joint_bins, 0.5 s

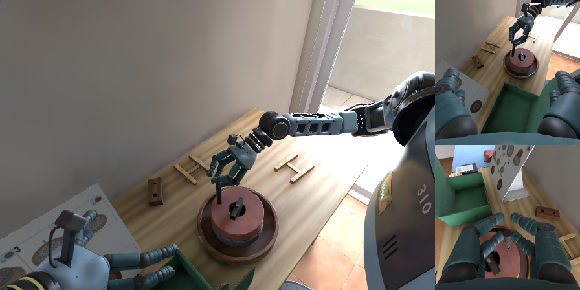R joints 2 48 -22 125 60 -46 72, 461 -108 221, 50 66 -56, 80 -60 0, 9, tips 19 -12 131, 19 12 131, -19 13 131, -19 -13 131. L joints 70 68 -64 101 128 -70 30, 477 177 373, 5 -79 -61, -100 -6 0, 112, tips 19 81 122, 19 -81 122, -19 -81 122, -19 81 122. Torso joints 770. Base. Camera 264 261 737, 34 -65 -68, -90 -43 -3

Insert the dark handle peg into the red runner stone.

125 126 125 120 129 135 119 20 128 128 128 128 128 128 128 127 127 128 129 127 128 127 128 127 128 128 128 255 128 128 128 128 128 128 128 128 128 128 128 128 128 128 128 128
